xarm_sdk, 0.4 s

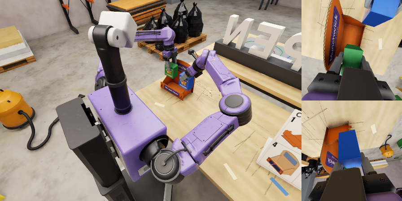R 514 139 196, -7 55 -83, -99 -10 1, 51. L 530 286 182, 4 -20 -98, -99 -17 0, 51. Base. Camera -74 -403 790, 37 60 -71, 82 -57 -5
right.set_servo_cartesian([513.8, 139.1, 195.7, 179.2, 33.8, -84.6])
right.set_gripper_position(460)
left.set_servo_cartesian([529.5, 285.5, 182.1, -179.9, -11.8, -80.3])
left.set_gripper_position(462)
base.move(0.0, 0.0, 0.0)

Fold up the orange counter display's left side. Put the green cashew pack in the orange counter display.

right.set_servo_cartesian([516.5, 143.5, 195.5, 179.9, 34.3, -84.5])
right.set_gripper_position(371)
left.set_servo_cartesian([528.8, 284.6, 182.8, -179.9, -11.8, -80.3])
left.set_gripper_position(375)
